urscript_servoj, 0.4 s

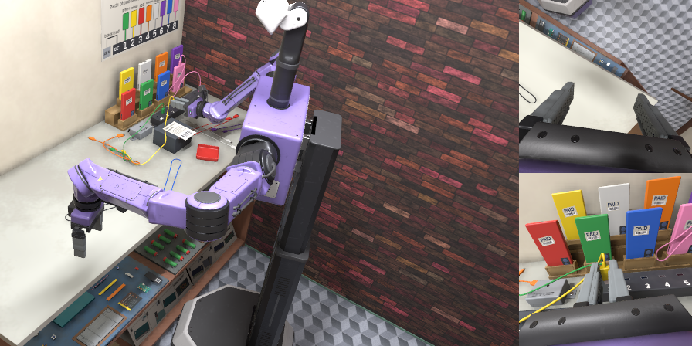R joints 97 93 34 113 -65 64 116, 479 -508 114, 93 -32 -18, -32 -95 7, 15. L joints 148 76 24 108 -53 -93 51, 449 420 200, 0 0 -100, 0 100 0, 94. Torso joints 824. Base. Camera 32 1331 1215, 1 -80 -59, -97 -15 18
servoj([1.6847, 1.6206, 0.5886, 1.9737, -1.1373, 1.1178, 2.0322]) # right
rq_move(214) # right
servoj([2.5783, 1.3212, 0.4145, 1.8793, -0.9333, -1.6174, 0.8925]) # left
rq_move(0) # left
set_torso([0.824])
set_base([0.000, 0.000, 0.0000])

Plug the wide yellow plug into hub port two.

servoj([1.4993, 1.2866, 0.5404, 1.5945, -1.2433, 1.3710, 2.4119]) # right
rq_move(255) # right
servoj([2.5876, 1.3266, 0.4130, 1.8815, -0.9299, -1.6283, 0.8962]) # left
set_torso([0.822])
set_base([0.000, 0.000, -0.0004])
